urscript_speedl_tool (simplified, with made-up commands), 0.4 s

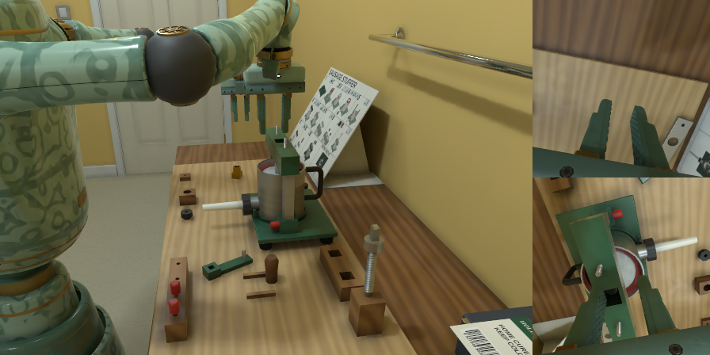R 13 234 802, 0 100 7, -99 1 -15, 34. L -78 327 1223, 1 100 0, 99 -1 13, 22. Base. Camera 485, 0 39 92, 100 1 0

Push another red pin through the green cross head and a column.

right: speedl(in_tool([0.201, 0.142, -0.021, 0.01, -0.51, -0.01]), a=5)
right: rq_move(176)
left: speedl(in_tool([0.000, 0.000, 0.000, 0.00, 0.00, 0.00]), a=5)
left: rq_move(205)
set_base([0.000, 0.000, 0.000])
